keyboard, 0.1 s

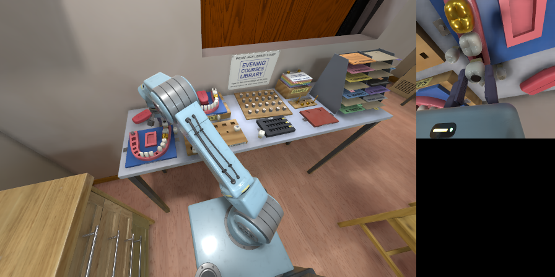R -255 541 551, 0 100 0, -99 0 -11, 31. Base. Head -14 51. Camera 1534, 0 78 63, 100 0 0

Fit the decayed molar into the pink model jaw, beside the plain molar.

> f1 x6
